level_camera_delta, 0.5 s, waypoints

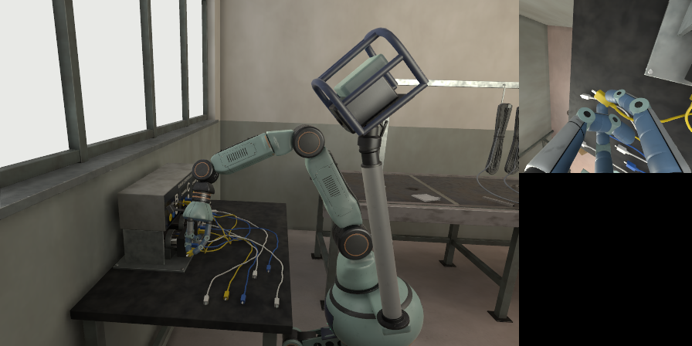R -200 484 933, -12 91 -40, 39 42 82, 19, tips 0 29 103, 12 1 148, -11 1 148. Base. Camera 599, 1 24 97, 100 -3 0

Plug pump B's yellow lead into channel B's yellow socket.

R513423563494565493485t500500500i482497491m519498491 B500500500
